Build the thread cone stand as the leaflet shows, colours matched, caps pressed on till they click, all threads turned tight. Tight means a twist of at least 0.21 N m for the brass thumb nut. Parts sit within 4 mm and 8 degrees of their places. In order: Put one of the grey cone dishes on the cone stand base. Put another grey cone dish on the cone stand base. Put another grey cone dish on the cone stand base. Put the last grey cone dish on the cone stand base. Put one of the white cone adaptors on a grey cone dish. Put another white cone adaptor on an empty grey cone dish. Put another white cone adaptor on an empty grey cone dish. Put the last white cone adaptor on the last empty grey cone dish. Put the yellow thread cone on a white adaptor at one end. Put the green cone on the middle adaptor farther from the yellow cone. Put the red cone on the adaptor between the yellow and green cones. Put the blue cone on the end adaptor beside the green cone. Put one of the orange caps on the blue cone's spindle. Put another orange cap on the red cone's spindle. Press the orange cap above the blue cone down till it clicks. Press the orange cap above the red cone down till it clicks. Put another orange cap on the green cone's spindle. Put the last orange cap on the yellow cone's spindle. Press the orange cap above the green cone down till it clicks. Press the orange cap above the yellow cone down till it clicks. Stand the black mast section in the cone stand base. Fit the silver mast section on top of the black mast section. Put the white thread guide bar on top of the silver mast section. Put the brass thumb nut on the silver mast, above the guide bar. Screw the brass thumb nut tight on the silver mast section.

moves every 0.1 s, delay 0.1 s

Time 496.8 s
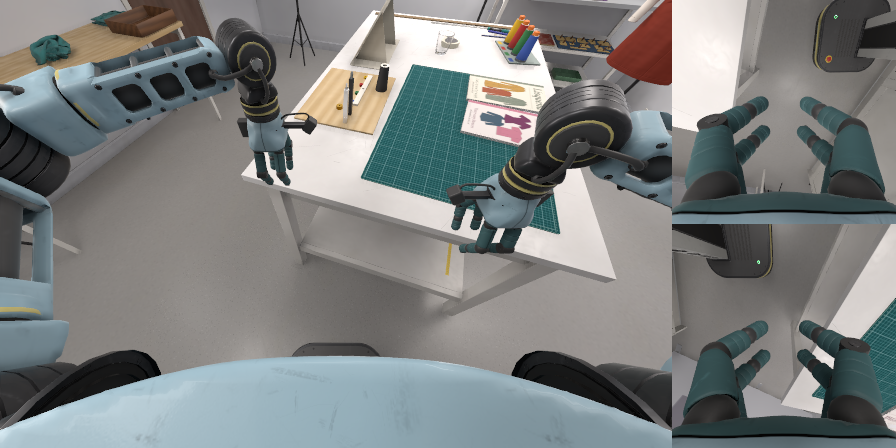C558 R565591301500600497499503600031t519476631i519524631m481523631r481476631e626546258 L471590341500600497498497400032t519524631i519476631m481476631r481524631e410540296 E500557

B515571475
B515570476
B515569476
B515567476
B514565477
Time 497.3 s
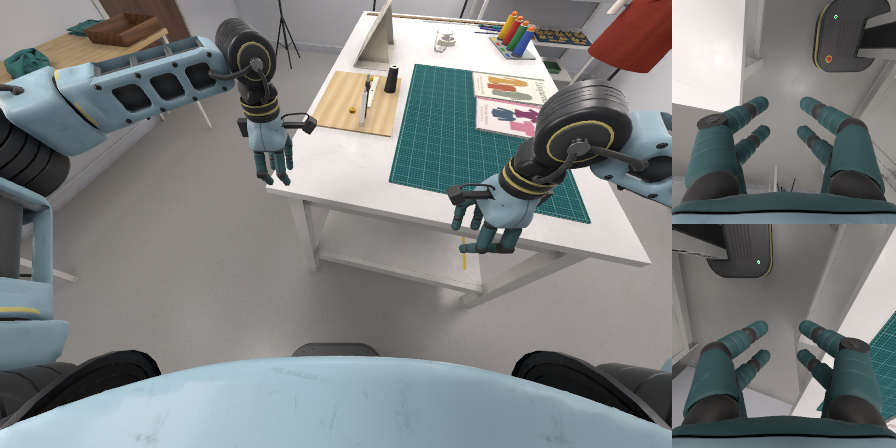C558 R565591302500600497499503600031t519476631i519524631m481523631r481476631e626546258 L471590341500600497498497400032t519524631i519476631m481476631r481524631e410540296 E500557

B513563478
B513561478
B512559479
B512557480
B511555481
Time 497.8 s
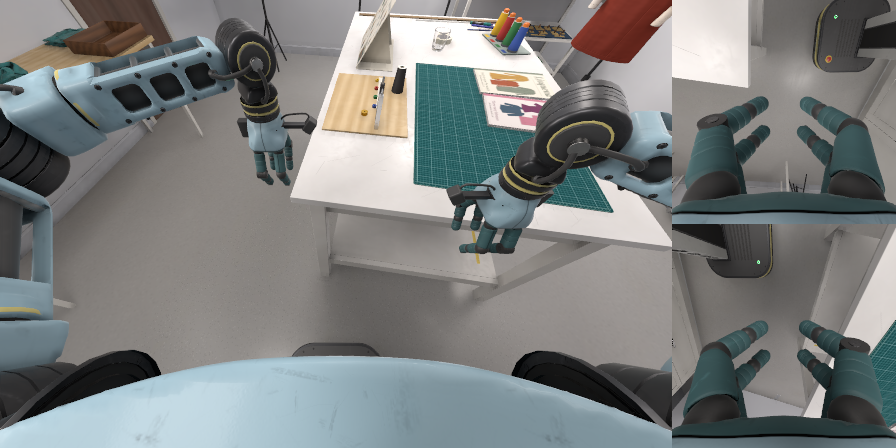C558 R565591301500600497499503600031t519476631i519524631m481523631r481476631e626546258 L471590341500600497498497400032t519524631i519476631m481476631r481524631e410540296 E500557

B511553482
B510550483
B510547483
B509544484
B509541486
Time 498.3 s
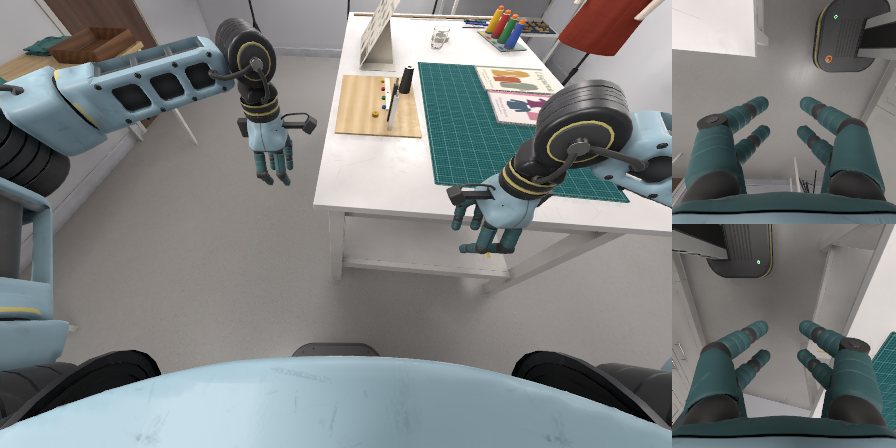C558 R565591301500600497499503600031t519476631i519524631m481523631r481476631e627546258 L471590341501600497498497400032t519524631i519476631m481476631r481524631e410540296 E500557

B508538487
B507535488
B506532488
B506529490
B505526491
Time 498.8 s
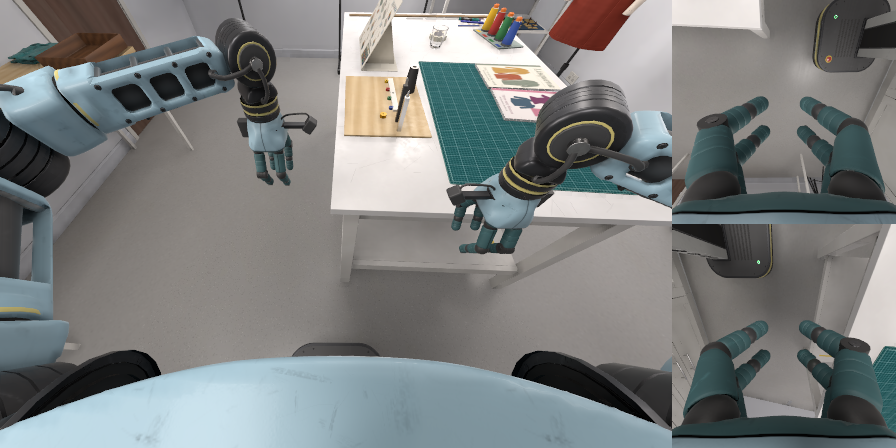C558 R565591301500600497499503600031t519476631i519524631m481523631r481476631e627546258 L471590341500600497498497400032t519524631i519476631m481476631r481524631e410540296 E500557

B505523492
B504519493
B503516494
B502513496
B502509497
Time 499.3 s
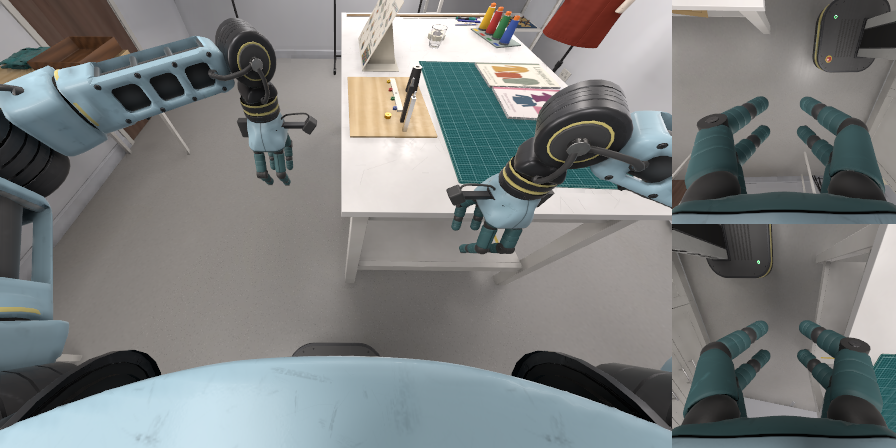C558 R565591301500600497499503600031t519476631i519524631m481523631r481476631e627546258 L471590341501600497498497400032t519524631i519476631m481476631r481524631e410540296 E500557

B501505498
B501503499
B501503497
B503506493
B506511488
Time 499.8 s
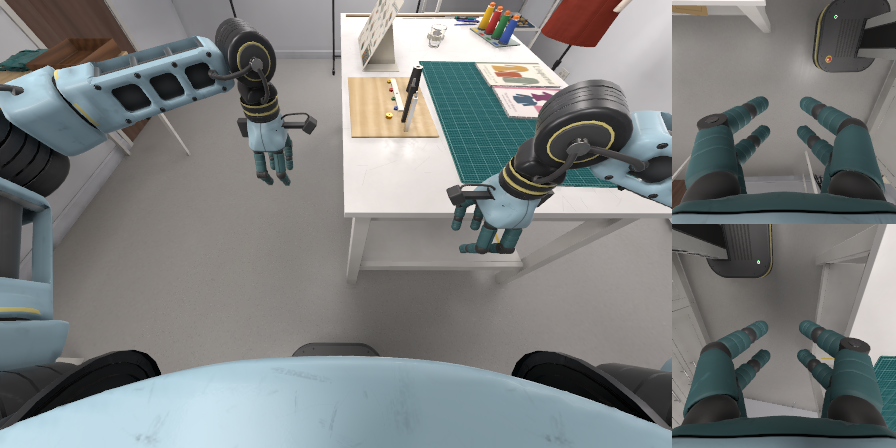C558 R565591301500600497499503600031t519476631i519524631m481523631r481476631e626546258 L471590341500600497498497400032t519524631i519476631m481476631r481524631e410540296 E500557

B509516483
B512520478
B514525474
B517529469
B519533464
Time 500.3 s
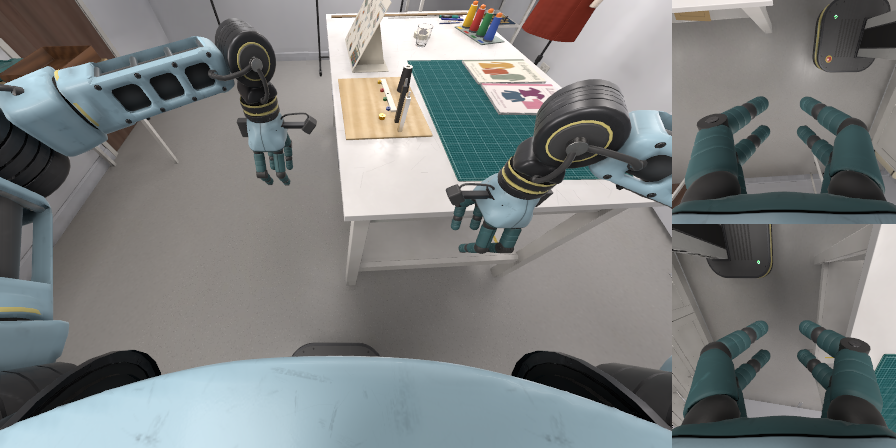C558 R565591302500600497499503600031t519476631i519524631m481523631r481476631e626546259 L471590341500600497498497400032t519524631i519476631m481476631r481524631e409540296 E500557

B521536460
B524540456
B526544452
B528548448
B530550445
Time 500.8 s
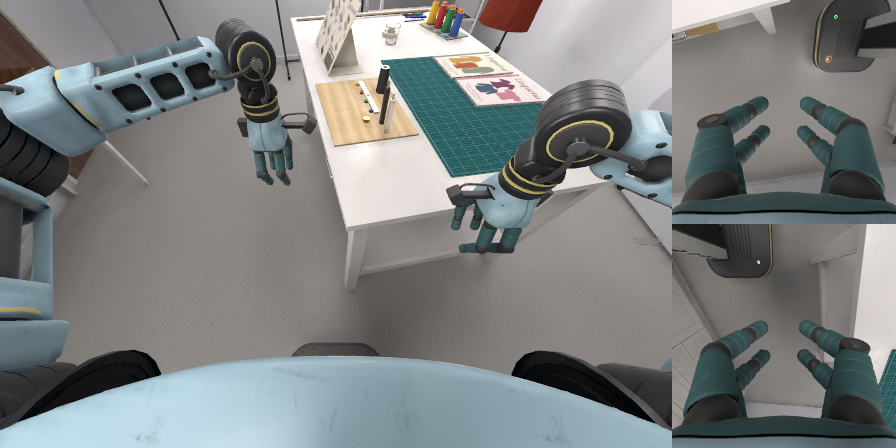C558 R565591302500600497499503600031t519476631i519524631m481523631r481476631e626546259 L471590341500600497498497400032t519524631i519476631m481476631r481524631e409540297 E500557

B533553442
B534555439
B536557436
B537559434
B538561433
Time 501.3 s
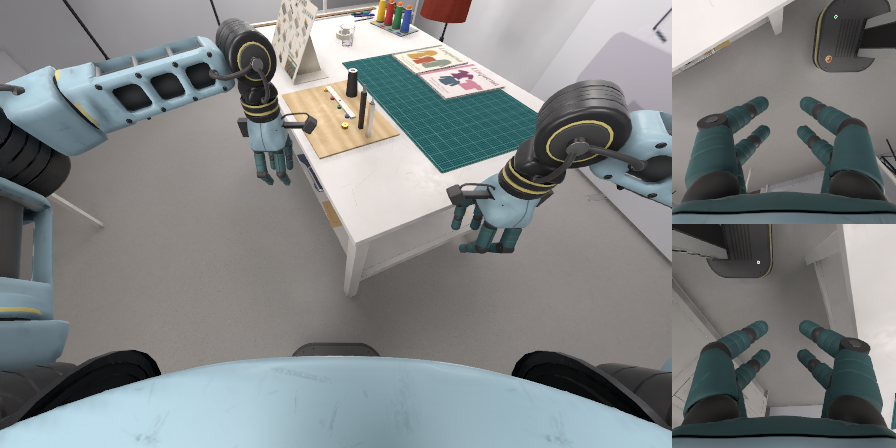C558 R565591302500600497499503600031t519476631i519524631m481523631r481476631e626546259 L471590341500600497498497400032t519524631i519476631m481476631r481524631e410540297 E500557

B538562431
B539563430
B540564429
B541565428
B541565428
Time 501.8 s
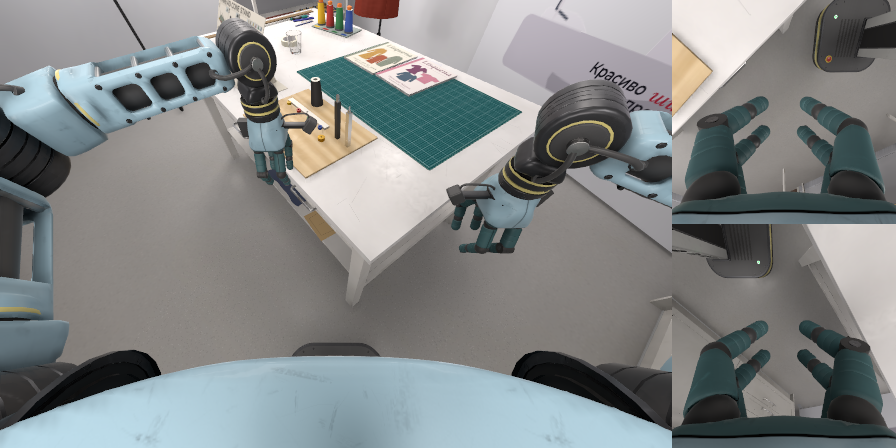C558 R565591302500600497499503600031t519476631i519524631m481523631r481476631e626546259 L471590341500600497498497400032t519524631i519476631m481476631r481524631e410540297 E500557

B541565428
B540564429
B539563430
B538562431
B538560433
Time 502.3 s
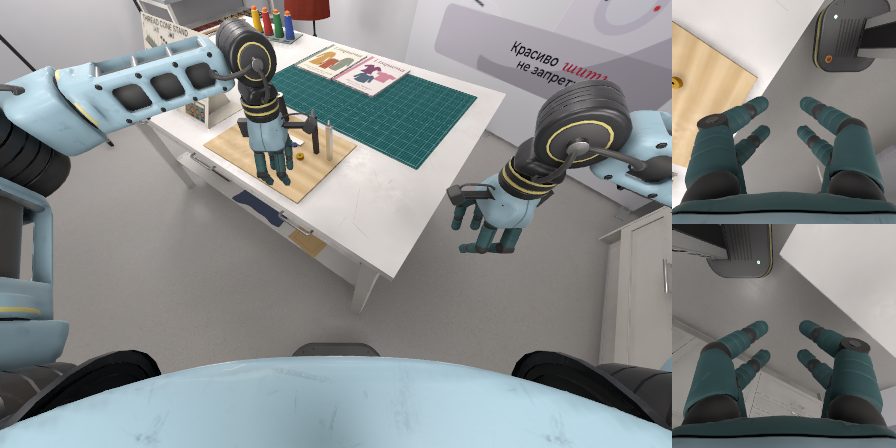C558 R565591302500600497499503600031t519476631i519524631m481523631r481476631e627546258 L471590341500600497498497400032t519524631i519476631m481476631r481524631e410540296 E500557

B537559435
B535557437
B533555439
B532552443
B530549446
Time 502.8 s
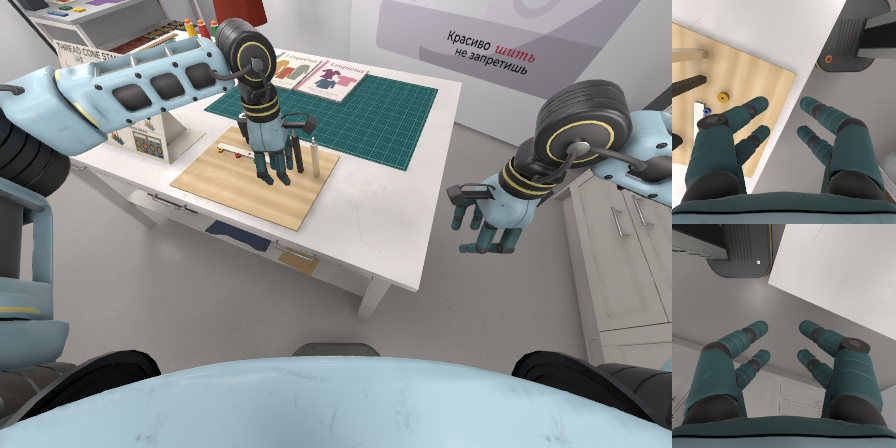C558 R565591301500600497499503600031t519476631i519524631m481523631r481476631e627546258 L471590341500600497498497400032t519524631i519476631m481476631r481524631e410540296 E500557

B528546449
B526543453
B523539457
B521535461
B518532465
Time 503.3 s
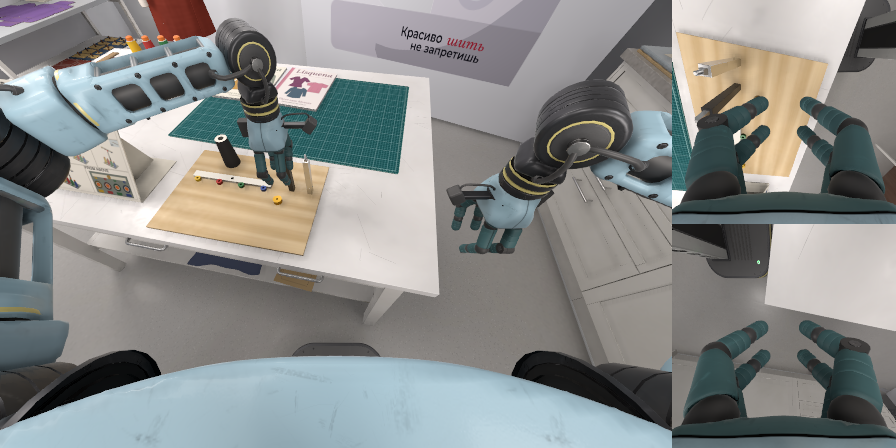C558 R565591301500600497499503600031t519476631i519524631m481523631r481476631e627546258 L471590341500600497498497400032t519524631i519476631m481476631r481524631e410540296 E500557

B516528470
B513524475
B511519479
B508514484
B506510489
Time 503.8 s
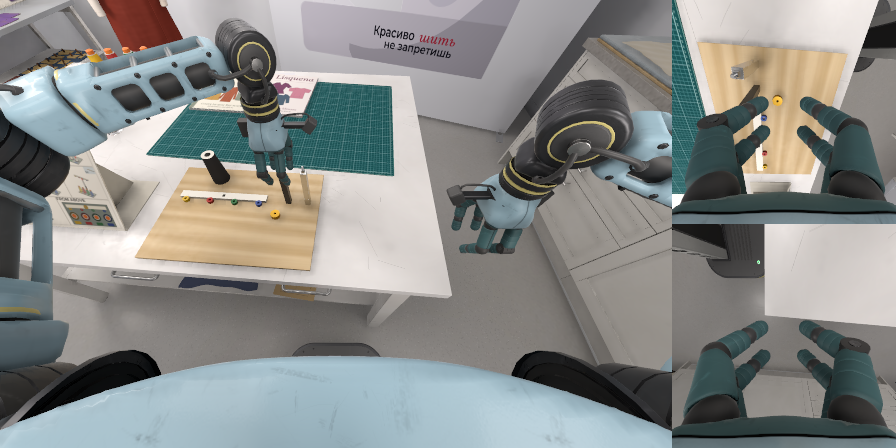C558 R565591301500600497499503600031t519476631i519524631m481523631r481476631e627546258 L471590341501600497498497400032t519524631i519476631m481476631r481524631e410540296 E500557

B503506495
hold
hold
hold
hold
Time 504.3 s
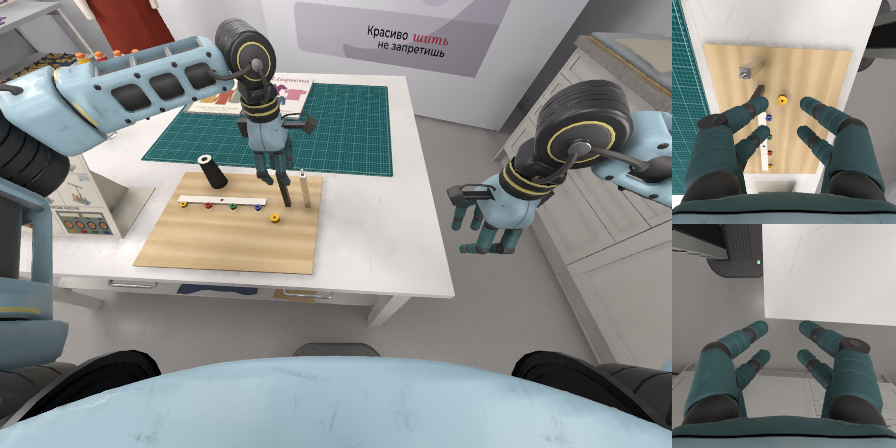C558 R565591301500600497499503600031t519476631i519524631m481523631r481476631e626546258 L471590341500600497498497400032t519524631i519476631m481476631r481524631e410540296 E500557

hold
hold
hold
hold
L496490503
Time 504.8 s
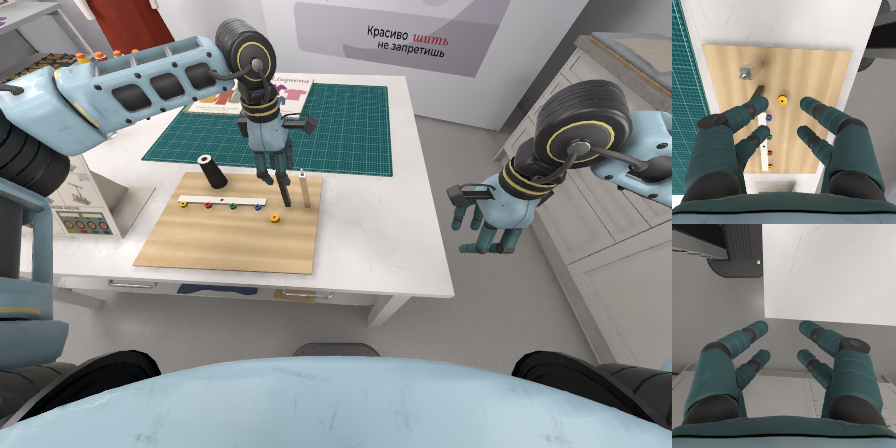C558 R565591301500600497499503600031t519476631i519524631m481523631r481476631e626546258 L471590341500600497498497400032t519524631i519476631m481476631r481524631e410540296 E500557

L492482510501501500500
L481482525502503500500
L472491536502504500500
L472503535502504500500
L479512525
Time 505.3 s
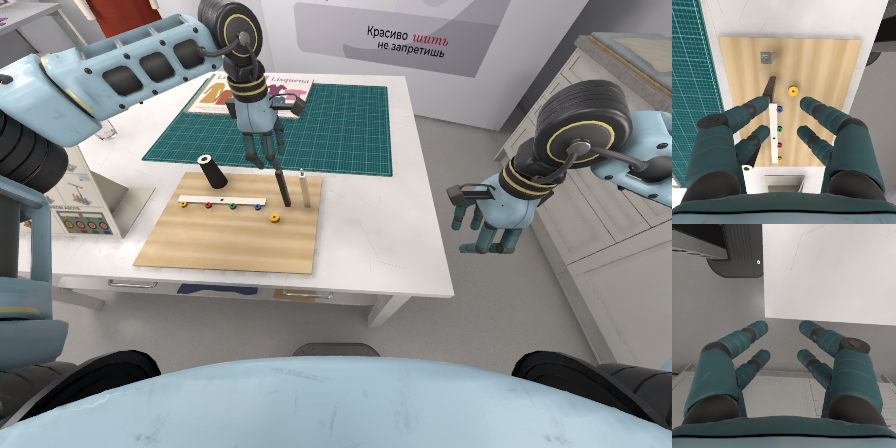C558 R565591301500600497499503600031t519476631i519524631m481523631r481476631e626546258 L464585350501600499495499400032t519524631i519476631m481476631r481524631e410538296 E500557

L489512513
hold
L499502500501500501500
hold
hold
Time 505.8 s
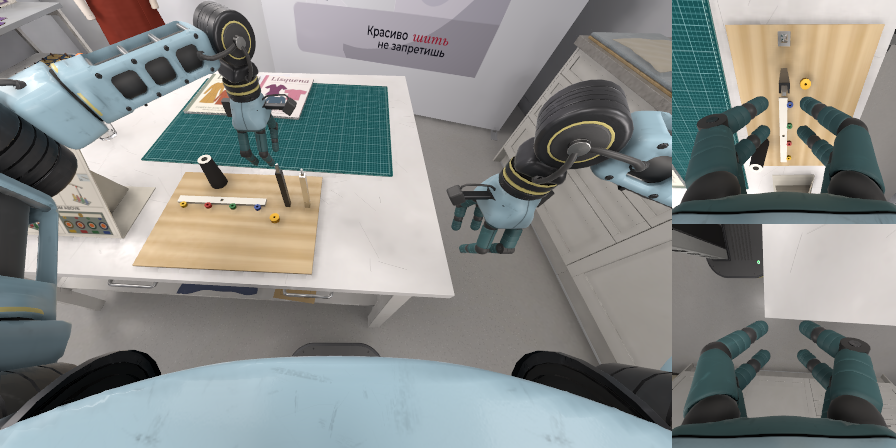C558 R565591301500600497499503600031t519476631i519524631m481523631r481476631e626546258 L461589355500600500494500400032t519524631i519476631m481476631r481524631e411540297 E500557

L499499499
L499505499
L499516499
L500529498501500500500
L500538498
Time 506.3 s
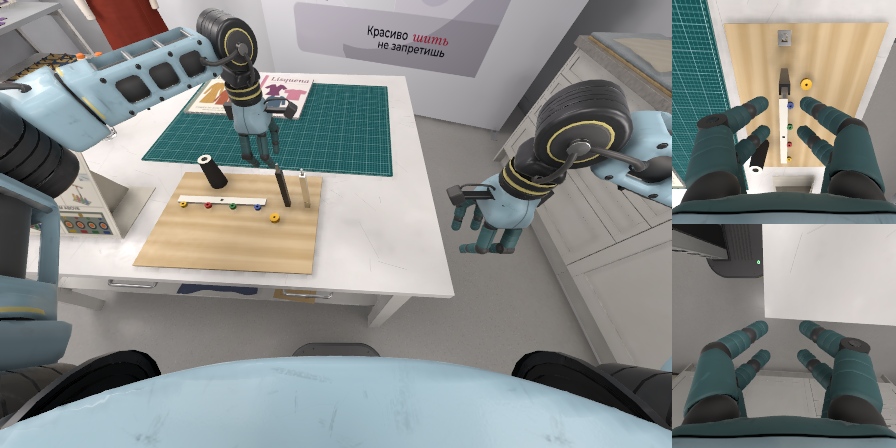C558 R565591301500600497499503600031t519476631i519524631m481523631r481476631e626546258 L461592355500600500494500400032t519524631i519476631m481476631r481524631e411541297 E500557

L499537499
L499530499
L499520499
hold
hold
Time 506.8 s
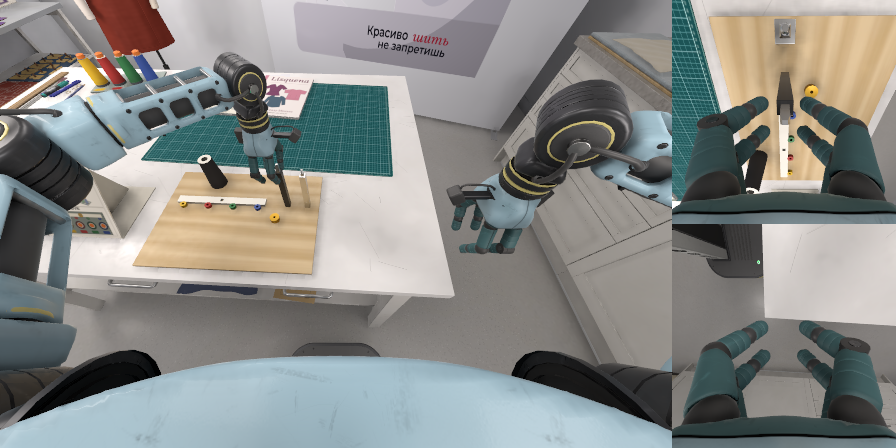C558 R565591301500600497499503600031t519476631i519524631m481523631r481476631e626546258 L461605355500600500494500400032t519524631i519476631m481476631r481524631e410547297 E500557

hold
Lt500488500i500512500m500512500r500489500
hold
Lt500492500i500511500m500511500r500489500
Lt500495498i500506498m500507498r500494498
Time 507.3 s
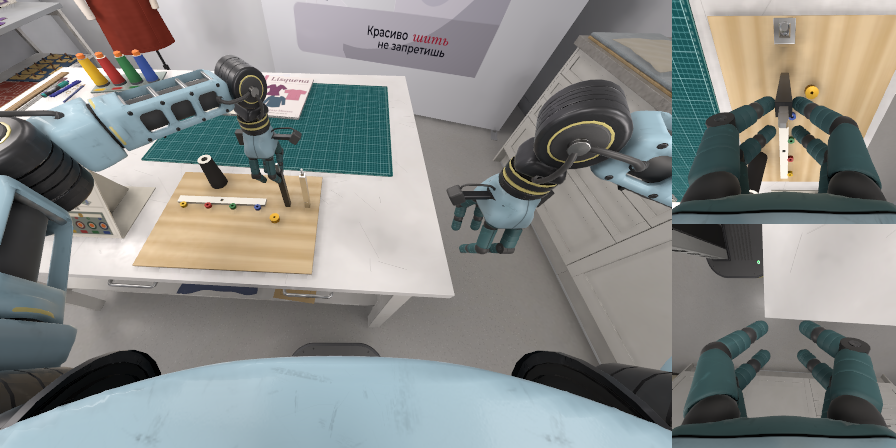C558 R565591301500600497499503600031t519476631i519524631m481523631r481476631e626546258 L461605355500600500494500400014t519515631i519485631m481485631r481515631e410547297 E500557

Lt500491496i500513494m500512495r500488495
Lt500486493i500520489m500518490r500482490
Lt500486494i500521490
Lt500485494i500522490m500513493r500487493
Lt500486494r500487494
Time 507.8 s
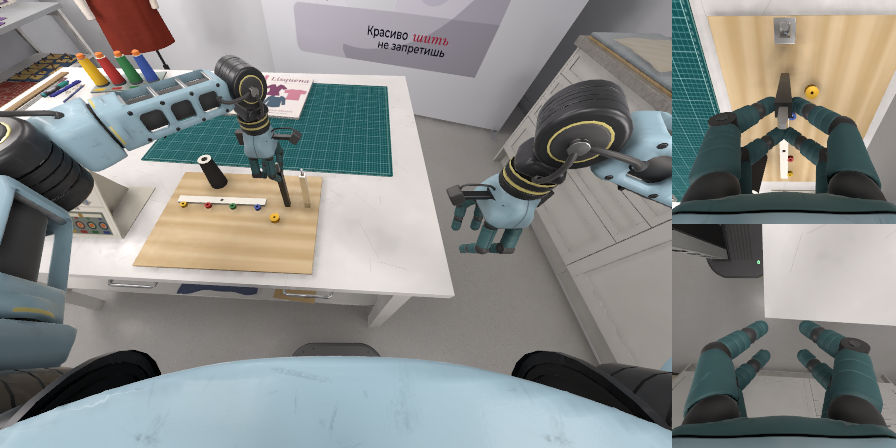C558 R565591301500600497499503600031t519476631i519524631m481523631r481476631e626546258 L461605355500600501494501400010t519513630i519486631m481494627r481506627e410547297 E500557

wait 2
R493492503500504500500 L500492499
R483485508500509500500 L500484498
R466486518500519500500 L499475497500499500500
R449492527501527500500 L496472493500495500500
R438497533501533500500 L491476482500479499500
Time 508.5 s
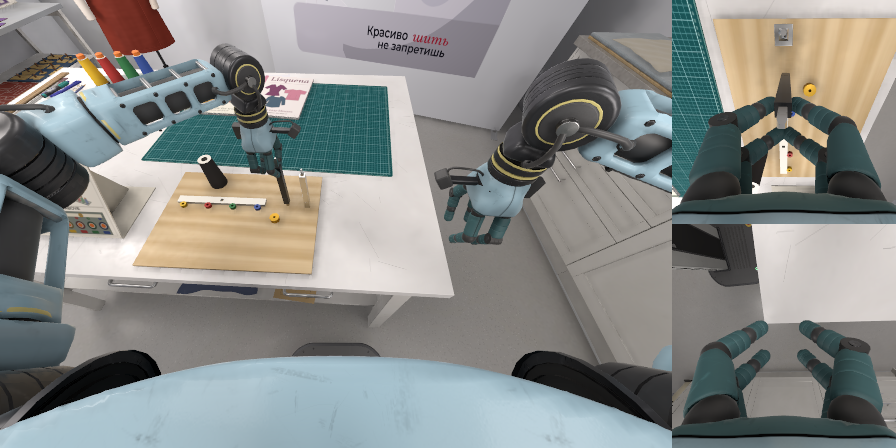C558 R558588305500600497512503599031t519476631i519524631m481523631r481476631e623544265 L461600355500600501494501400010t519513630i519486631m481494628r481505628e410545297 E500557

R433499536501536500500e451486562 L486484469499462499500e477489484
R431500536501538500500 L483490458499450499500
R431499535502538500500 L481493452499444500500
R432500535502538500500 L480495450499442500500
R432499536502538500500 L481496450499441500500
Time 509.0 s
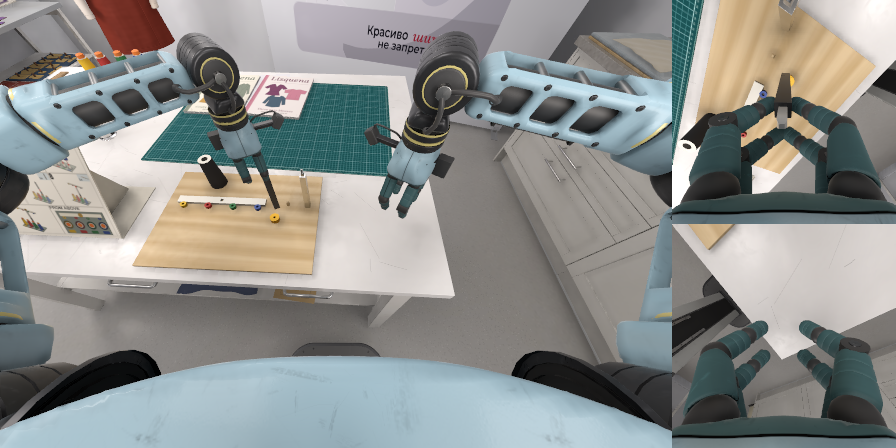C558 R531587321500600498561502579031t519476631i519524631m481523631r481476631e603539290 L455594341500600501551501414010t519513630i519486631m481494628r481505628e400541289 E500557

R432500537502538500500 L481496450499441499500
R432500537502537500500 L481496450499441499500
R433500537502537500500 L481496450498441499500
R433500536502537500500 L481495450498442500500
R434500536502538500500 L482495451498442500500e478501462
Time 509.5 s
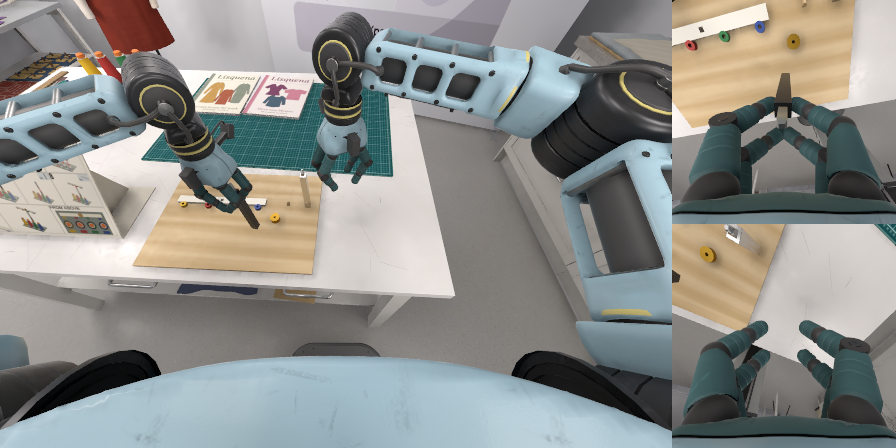C558 R502587337501600498593500536031t519476631i519524631m481523631r481476631e574537303 L447592320501600501598500482010t519513630i519486631m481494628r481505628e387542275 E500557

R438502534502536500500 L483496453499445500500
R454510526503527501500 L486497459499453500500
R471517516503517501500 L489497468499464500500
R488516508 L495498481499477500500
hold
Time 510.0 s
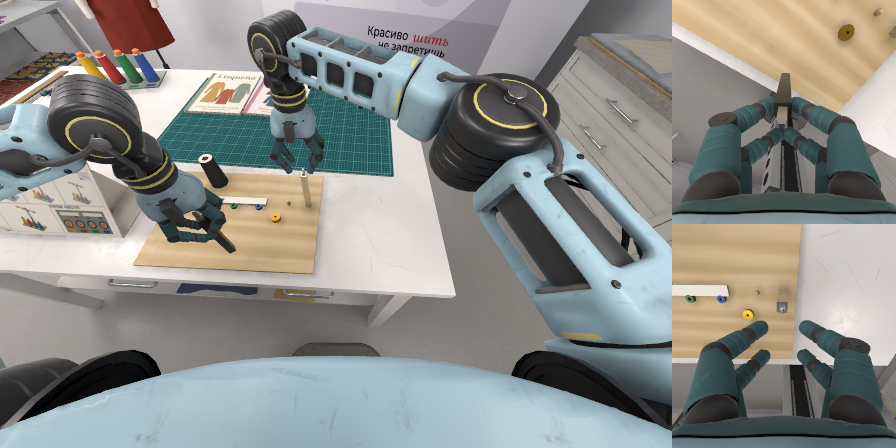C558 R482590349501600499600499496031t519476631i519524631m481523631r481476631e543539302 L441591304501600501587499549010t519513630i519486631m481494628r481505628e380544260 E500557

L501499497
hold
L500500498499500500500i500523489
hold
hold
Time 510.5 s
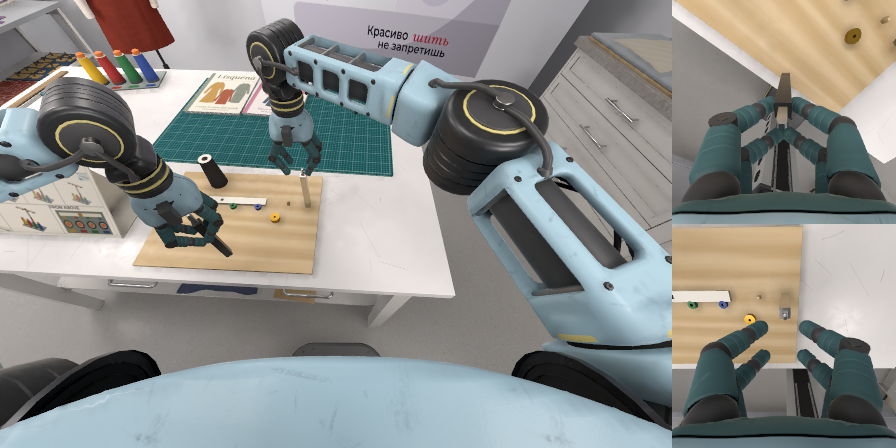C558 R481592349500600500600500495031t519476631i519524631m481523631r481476631e541540301 L440591302501600500584500554010t519513630i519486631m481494628r481505628e379544258 E500557

hold
R504499499 L503499499
R504499498
hold
hold
hold
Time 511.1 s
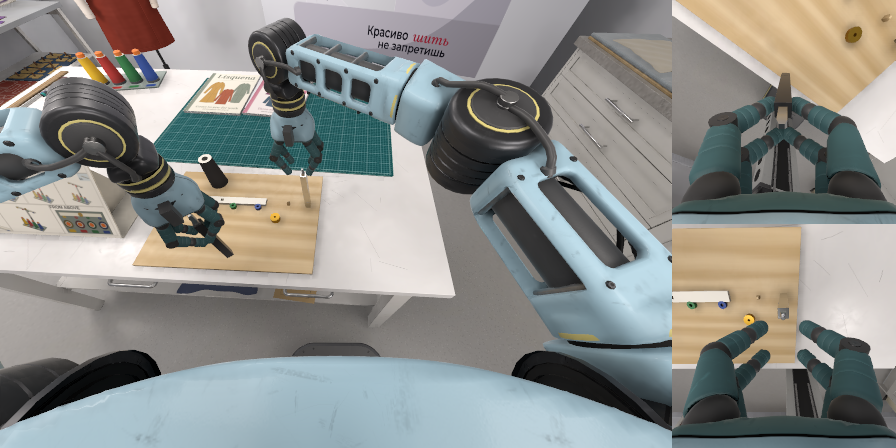C558 R481592349500600500600500495031t519476631i519524631m481523631r481476631e542540302 L440591302501600499584500554010t519513630i519486631m481494628r481505628e379544258 E500557

R501510499
R500522499
R501533499
R501537499
R501532498
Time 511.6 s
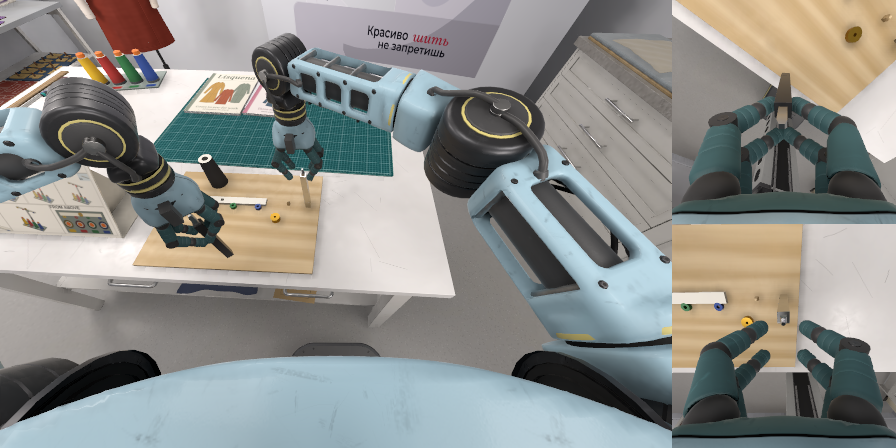C558 R481598349500600500600500495031t519476631i519524631m481523631r481476631e542543302 L440591302501600499584500554010t519513630i519486631m481494628r481505628e379544258 E500557

R501524498
R501512498
R501505498500500500500
hold
Rt500507500i500494500m500495500r500505500
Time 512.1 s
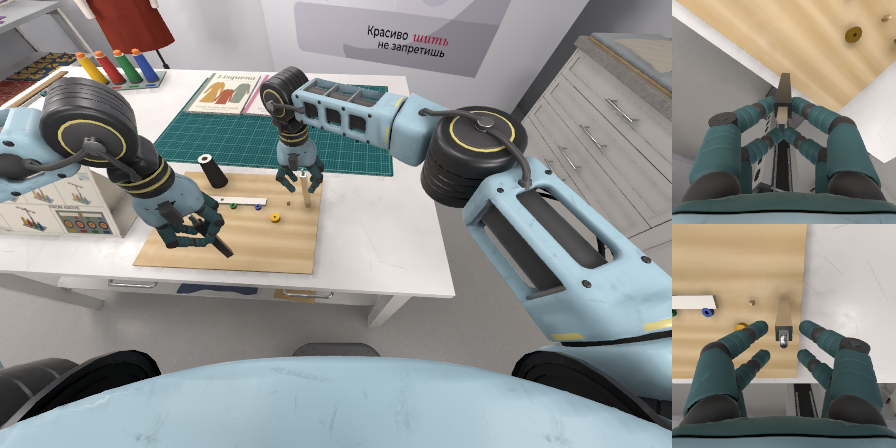C558 R481607349500600500600500495031t519476631i519524631m481523631r481476631e542548302 L440591302501600499584500554010t519513630i519486631m481494628r481505628e379544258 E500557

Rt500513500i500488500m500489500r500511500
Ri500488500m500489500r500511500
Rt500506500i500495500m500495500r500507500
Rt500501499i500500499m500496500r500505500
R502500499t500505498i500493498m500496499r500504499
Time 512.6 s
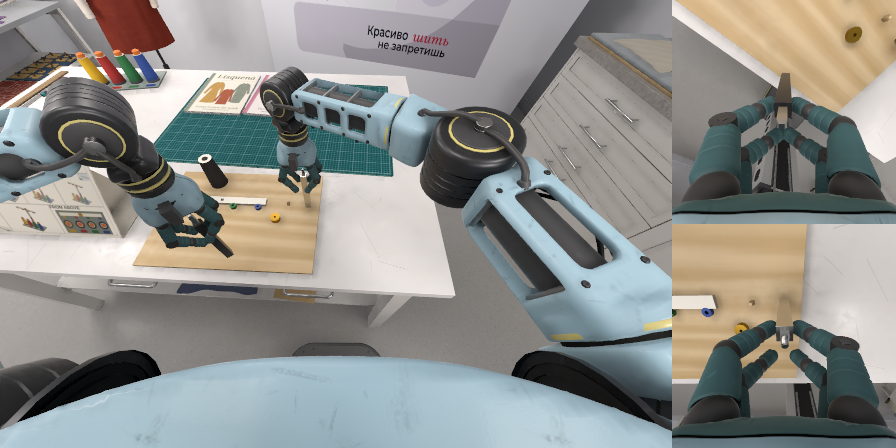C558 R481607349500600500600500495013t519486632i519515632m481514631r481486631e542548302 L440591302501600499584500554010t519513630i519486631m481494628r481505628e379544258 E500557

Rt500511496i500484494m500488495r500511495
Rt500515494i500476490m500482491r500517491
Rt500516493i500476488m500483491r500517491
Rt500514493i500477489m500488494r500511494
Rt500514494i500479490m500490495r500510495 Lt500487495i500523488
Rt500513494r500509495
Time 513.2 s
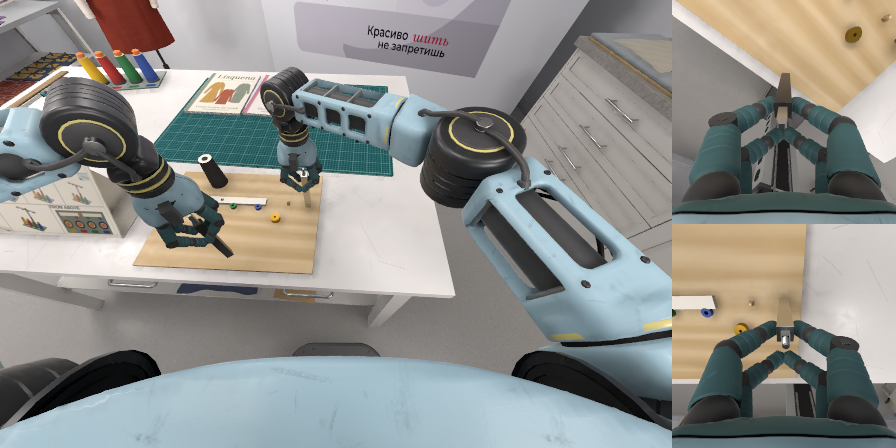C558 R481608349500600500600500495010t519488631i519514631m481505628r481494628e542548302 L440591302501600499584500554010t519513630i519486631m481494628r481505628e379544258 E500557

Rr500510495
hold
hold
R501491498
R501482498
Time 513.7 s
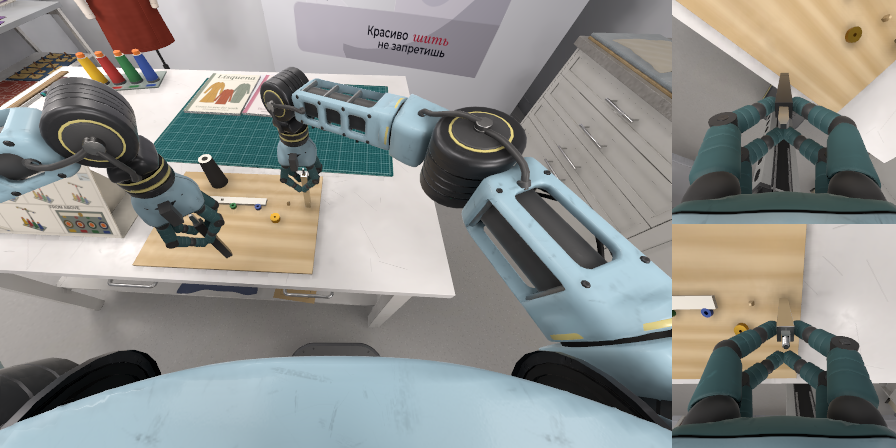C558 R481608349500600500600500495010t519488631i519514631m481505628r481494628e542548302 L440591302501600499584500554010t519513631i519487630m481494628r481505628e379544258 E500557

R502472498
R505466496500502500500 L502497499
R521466488500509500500 L508487499501497500500
R539470478500517500500e554477507 L519477501500492501500
R556479469500524500500e573479505 L541473504500483501500
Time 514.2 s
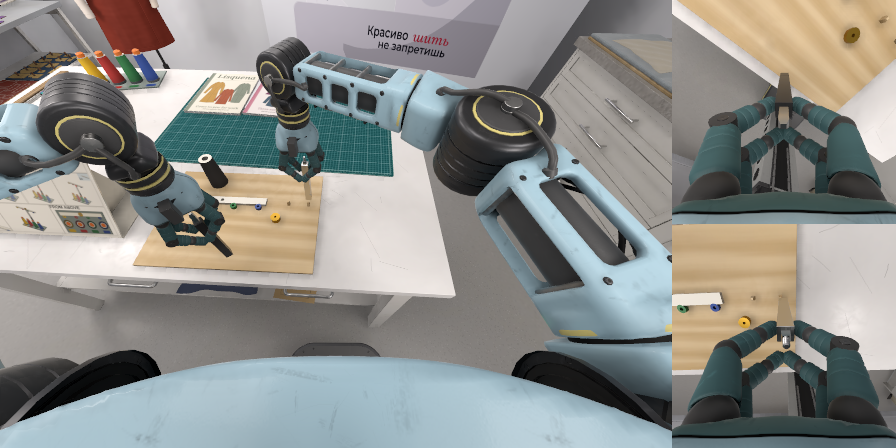C558 R485596347500600500599500490010t519488631i519514631m481505628r481494628e546542303 L442589302501600500583499555010t519513631i519487630m481494628r481505628e379544259 E500557

R566488463499528501500e579483499 L562475507499474501500
R570496461499530501500 L576478508500468500500
R570498460498531500500 L580480508500465500500
R569499459498531499500 L581480507500464500500e563468553
R568498459498531499500 L581480507499464500500e569468545
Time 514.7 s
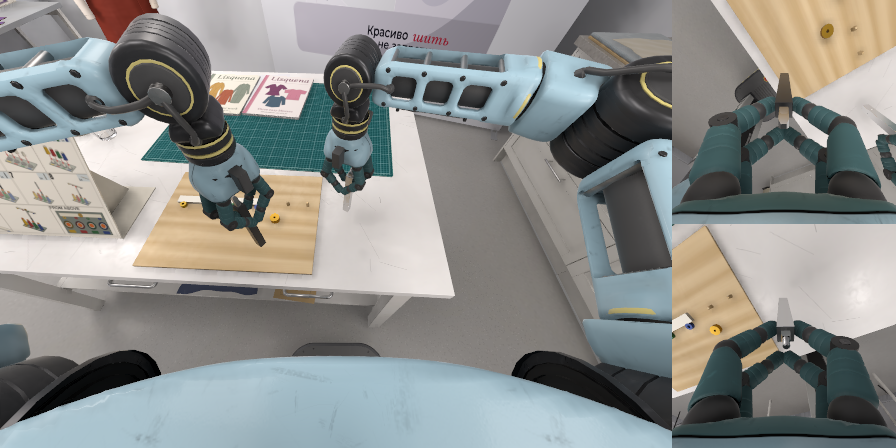C558 R510592333499600501587501451010t519488631i519514631m481505628r481494628e578535301 L467579306499600499555501583010t519513631i519487630m481494628r481505628e393533280 E500557

R569498459499531500500 L582480507499464499500e573470536
R569498459499531500500 L582480508499464499500
R569499459499531500500 L581480509500464499500
R568499459498531499500 L578481508500465499500
R567499460498531499500 L566484507500470499500
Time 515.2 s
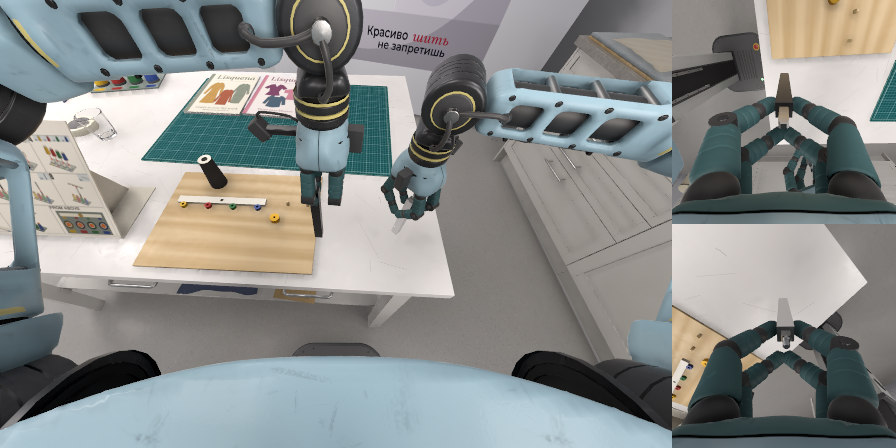C558 R539591316499600501557502418010t519488631i519514631m481505628r481494628e606536286 L501571310499600497506503600010t519513631i519487630m481494628r481505628e423521296 E500557

R564498462498530499500i500478490 L550488505500477499500
R553498467499525499500 L529492503501486499500
R540499474499519499500
R523499484499512499500
hold
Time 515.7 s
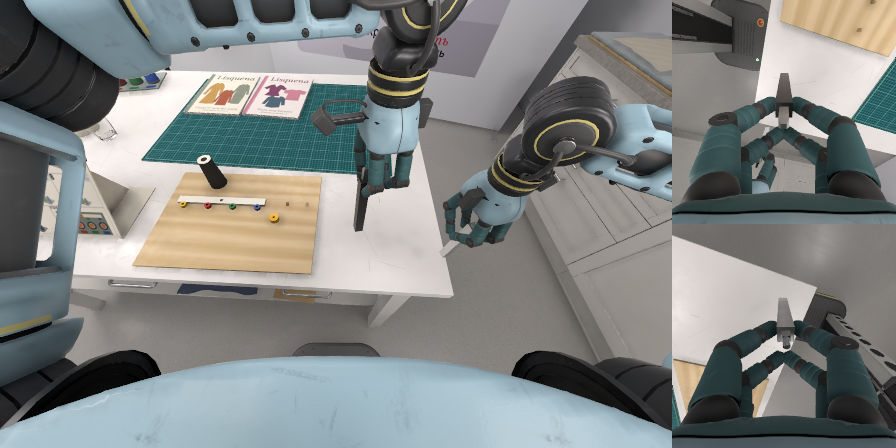C558 R562591303499600501524501403010t519488631i519514631m481505628r481494628e624542261 L518567312500600497480502598010t519513631i519487630m481494628r481505628e442517297 E500557

L498500500500500499500
R500500499
hold
hold
hold
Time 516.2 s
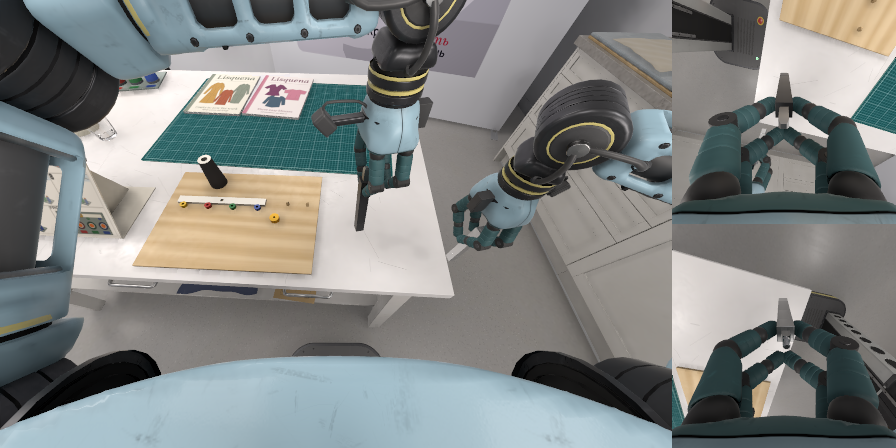C558 R564591302499600500520500402010t519488631i519514631m481505628r481494628e626543258 L518567312501600497480503598010t519513631i519487630m481494628r481505628e443517297 E500557

hold
R497499499 L497499499
R496499499 L497499499
L497499499
hold
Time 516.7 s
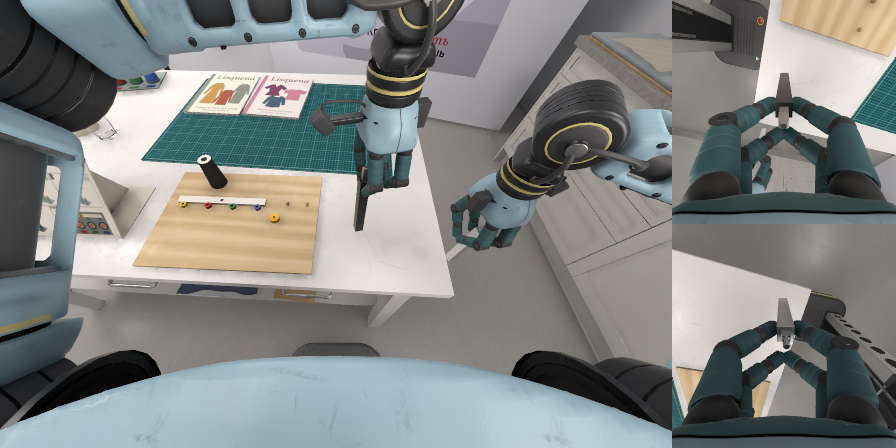C558 R564591302500600500520500402010t519488631i519514631m481505628r481494628e626543258 L518567312501600497480503598010t519513631i519487630m481494628r481505628e442517297 E500557

hold
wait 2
B499497503
B498493507
B497487512
B495482517
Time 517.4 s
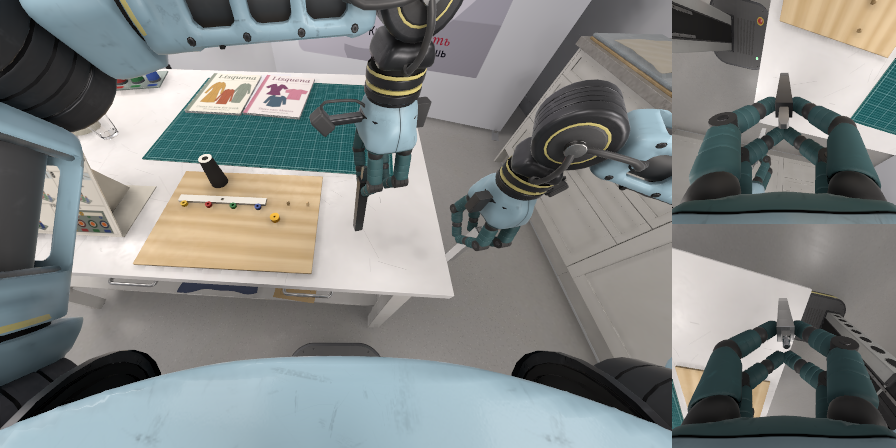C558 R564591302500600500520500402010t519488631i519514631m481505628r481494628e626543258 L518567312501600497480503598010t519513631i519487630m481494628r481505628e443517297 E500557

B494477522
Rt500513495i500477489 B493473527
B492468531
B491464536
B491459540
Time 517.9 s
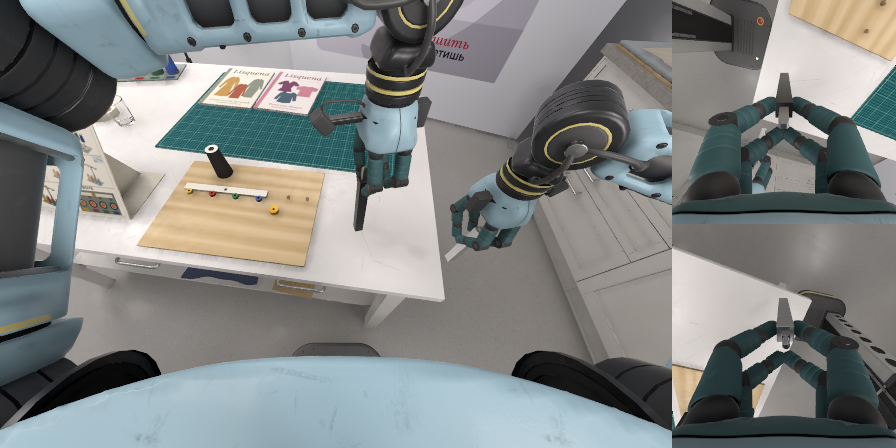C558 R564591302500600500520500402010t519488631i519514631m481505628r481494628e626543258 L518567312501600497480503598010t519513631i519487630m481494628r481505628e443517297 E500557

B490455543
Rt500512495i500479490r500509496 B489452546
B488449550
Rm500491496 B487445554
B487442556
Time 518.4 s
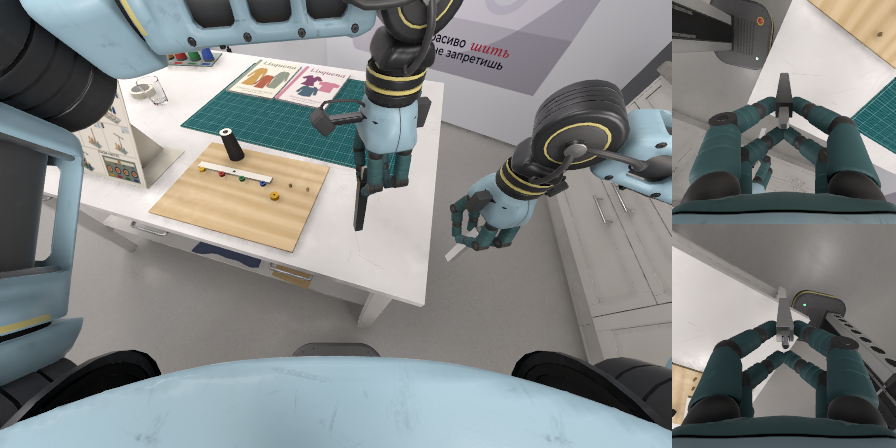C558 R564591302500600500520500402010t519488631i519514631m481505628r481494628e626543258 L518567312501600497480503598010t519513631i519487630m481494628r481505628e442517297 E500557

B487440558
B487437560
Ri500480491m500492496r500508496 B486435562
B486434564
B486434565
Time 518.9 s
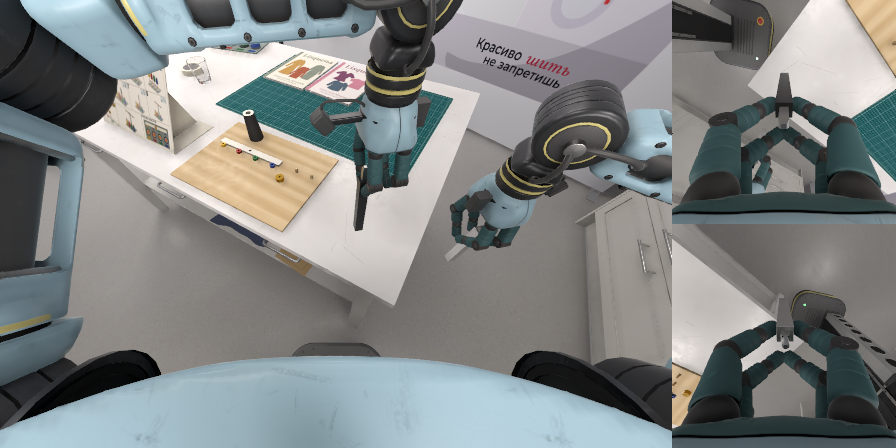C558 R564591302500600500520500402010t519488631i519514631m481505628r481494628e626543259 L518567312501600497480503598010t519513631i519487630m481494628r481505628e443517297 E500557

R499499499t500511496 B486433565
B485433565
B485433565
B486433565
B486434564
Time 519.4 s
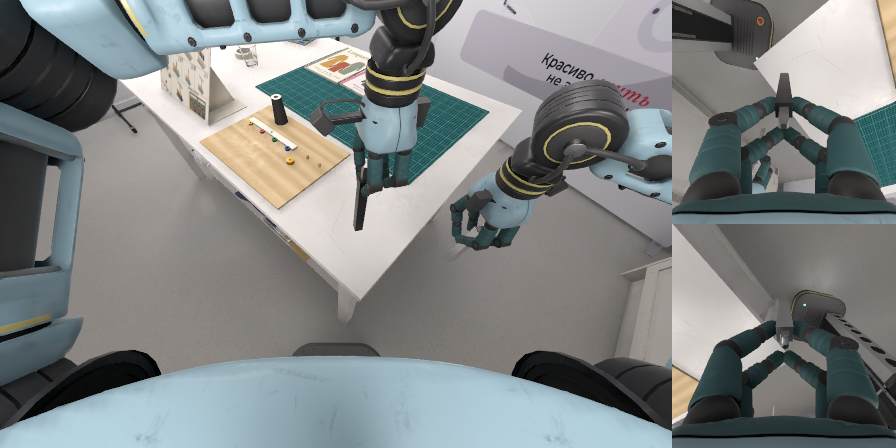C558 R564591302500600500520500402010t519487631i519514631m481505628r481494628e626543259 L517567312501600497480503598010t519513631i519487630m481494628r481505628e442517297 E500557

Ri500481492m500493497r500507497 B486436562
B486438560
Rt500511496i500482492r500506497 B487440558
Rm500494497 B488442556
Rt500510496 B488445554
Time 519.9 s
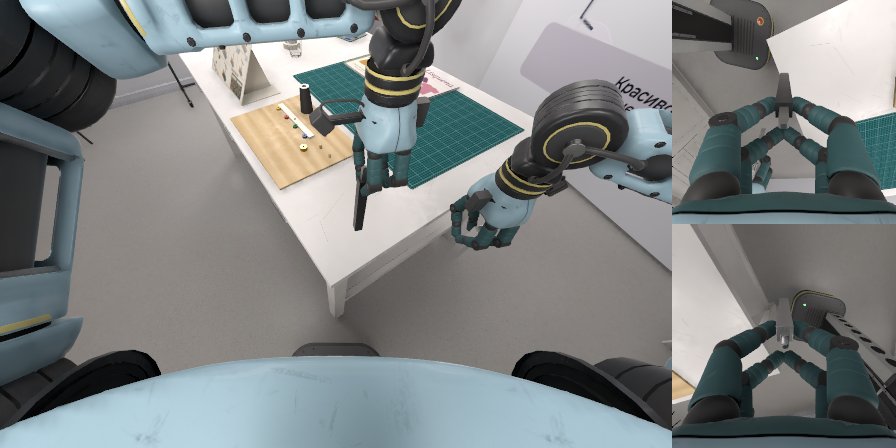C558 R563591302500600500520500402010t519487631i519514631m481506628r481494628e625543259 L517567312501600497480503598010t519513631i519487630m481494628r481505628e442517297 E500557

B488448551
B489451547
B490455543
B490459540
B491464536
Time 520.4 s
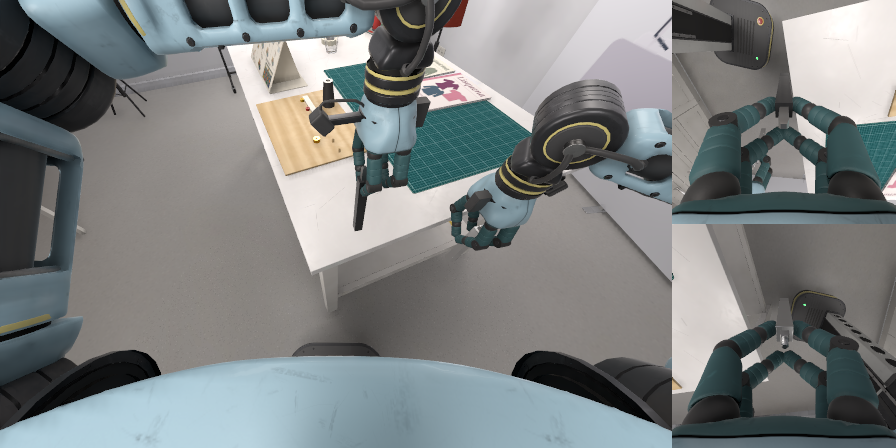C558 R563591302499600500520500402010t519487631i519514631m481506628r481494628e626543260 L517567312501600497480503598010t519513631i519487630m481494628r481505628e442517296 E500557

B492468531
B493473527
B494477522
B495482517
B497487512
